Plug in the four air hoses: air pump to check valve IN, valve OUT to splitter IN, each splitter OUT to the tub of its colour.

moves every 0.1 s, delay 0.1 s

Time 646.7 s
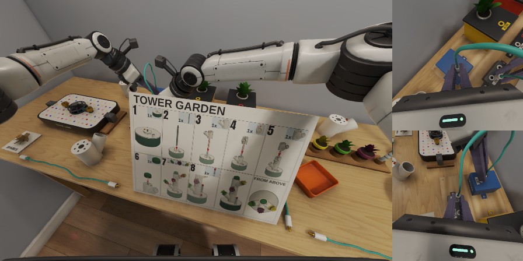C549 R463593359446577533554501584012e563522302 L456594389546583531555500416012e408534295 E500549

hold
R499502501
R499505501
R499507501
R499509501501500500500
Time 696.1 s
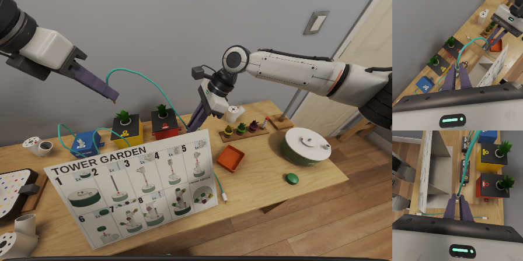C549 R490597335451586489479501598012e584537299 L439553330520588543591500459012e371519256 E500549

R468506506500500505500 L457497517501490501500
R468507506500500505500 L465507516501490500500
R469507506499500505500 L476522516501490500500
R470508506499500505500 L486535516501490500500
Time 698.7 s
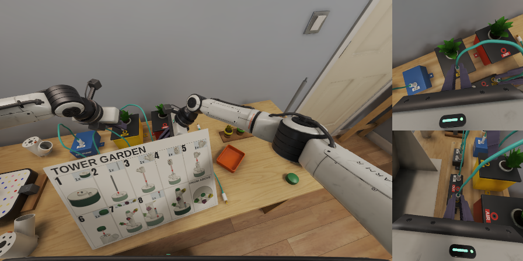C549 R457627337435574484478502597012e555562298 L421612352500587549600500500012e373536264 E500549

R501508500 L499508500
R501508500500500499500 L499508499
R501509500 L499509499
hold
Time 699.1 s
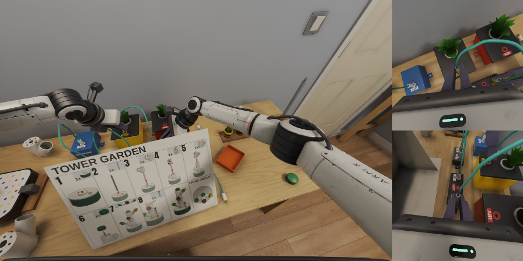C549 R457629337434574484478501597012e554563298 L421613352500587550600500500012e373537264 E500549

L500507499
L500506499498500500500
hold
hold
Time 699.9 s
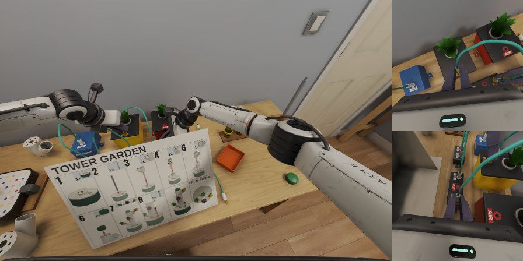C549 R456630338435574484477500597012e553563298 L421614353500587549600500500012e373538265 E500549

R506528500500499493500 L496529494494499500500
R506528501 L496530494493500500500
R506524500
R505521500 L497525494
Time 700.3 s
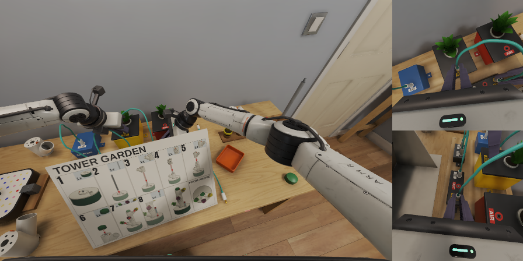C549 R456632339436575484476500597012e550563299 L420616354500587549600500500012e373539266 E500549

R503513500499501497500 L498517496495500500500
R501504500498501499500 L499509498497500500500e501497502
R500499500498500500500 L500502500499500500500
R499496500499500501500 L501498501500500500500
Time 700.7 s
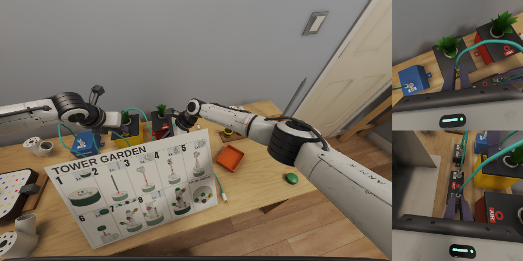C549 R457631337435575484477501597012e553563297 L421615352500587549600500500012e373537264 E500549

R498495500 L501497501
hold
hold
R500499500500500500500 L500499499
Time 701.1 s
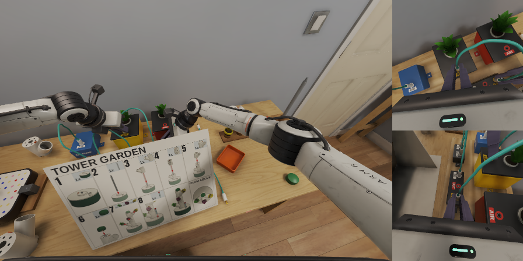C549 R457631337436575484477502597012e553563297 L421615352500587549600500500012e374537264 E500549

hold
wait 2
R500500500500500500500
hold
hold
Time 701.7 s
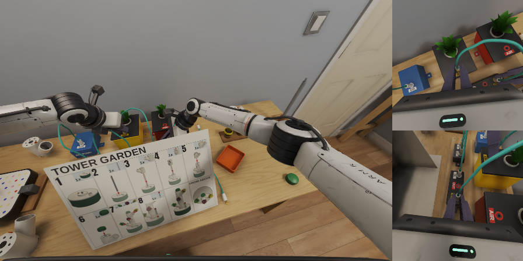C549 R457631337436575484477502597012e553563297 L421616352500587549600500500012e373537264 E500549

hold
R500500500500500500510 L500500500500500500510
L500500500500500500509
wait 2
L500500499
hold
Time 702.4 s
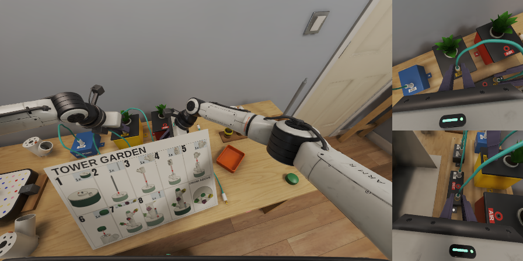C549 R457631337436575484477502597022e552563297 L421616352500587549600500500021e373537264 E500549

R501500499 L500499500
R502495500500500501500 L500496499
R505490502500501502500 L501491497
R510485502499501501500 L501484493
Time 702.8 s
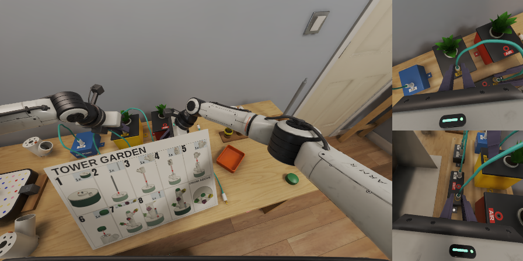C549 R457629337435574484477502597022e555562297 L421614352500587549600500500021e373537263 E500549

R515483503498501499500 L502478490500501500500
R520480505497503497500 L504472488500503500500
R524479506495506494500 L506468486500505500500
R526480506493508491500 L508466486500506500500
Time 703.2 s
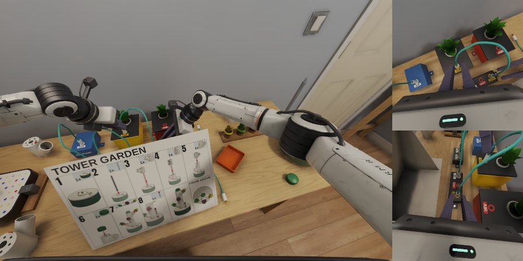C549 R465621339437576484482505598022e563557299 L423604347502587550600500497021e370534258 E500549

R526482505491509490500 L509467487500507500500
R526483506490510489500e504477505 L510467488500507500500
R526484506490511488500e501476505 L512468489500507500500
R526483506490511488500e498480504 L513471491500508500500
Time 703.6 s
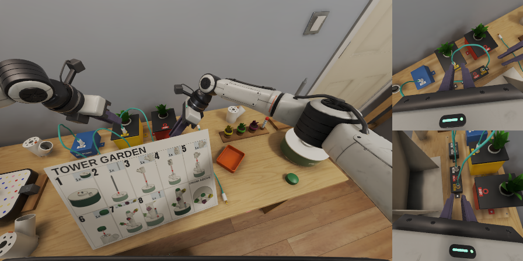C549 R476613342447583482498520598022e566547302 L427588341507586550599500487021e369530255 E500549

R526484505490510489500e497482503 L516476493501508499500
R526486503491510489500 L521485497501508499500
R526490500491511488507 L527493501500508500510e507492514
R526496495490511488500 L532501506500508500500
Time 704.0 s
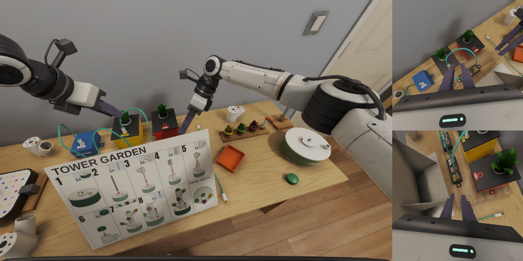C549 R488607343458588478519532593022e566540303 L435580339514586549597499474021e370527258 E500549

R526501490490510488500 L534507508500508500500
R526506486490510488500 L535510509500507499500
R526509482490511488500 L536509509501507499500
R525510481490511488500 L536509509501508500500
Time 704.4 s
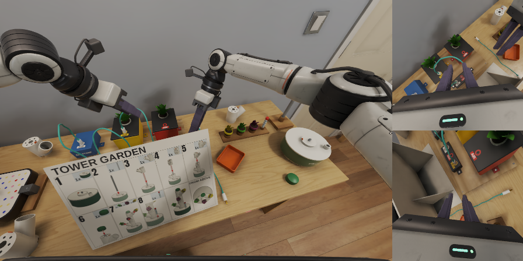C549 R499607338470591470541540582029e569539302 L450582342519586547593499464031e377527269 E500549

R525510481490510489500e509497499 L535509509501508500500
R525510480490510489500e511498498 L535509508501508499500
R525509481490511488500 L536509508501508499500e521500522
R525509481490511488500 L535509509501508500500e521500521
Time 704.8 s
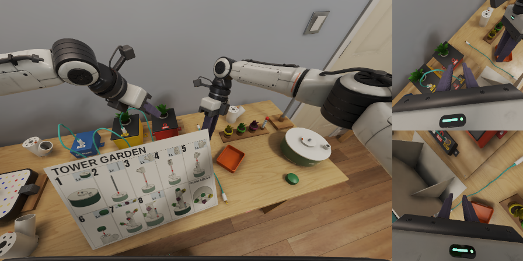C549 R510612330481590461560542568029e574538302 L466586346525585546588499452031e385527279 E500549

R525509481490510489500 L535509509501508500500e523502521
R525510480490510489500 L536510508500508499500e524505520
R525509480490511488500 L535509508501508499500e524504518
R525509480490511488500 L533510508501507499500
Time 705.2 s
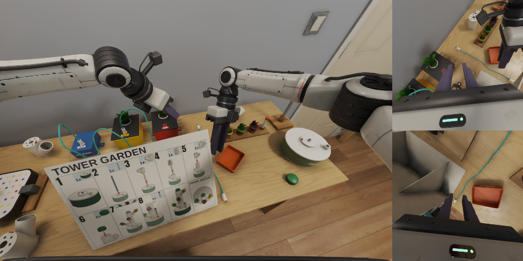C549 R521616322489586450578539550029e578540301 L482591350531585542581499442031e396529288 E500549

R524508481490510489500 L530512508501507499500
R524509481490510489500 L524517506501508500500
R523509481490511488500 L516522505501508500500
R518510482490511488500 L507527503501507499500
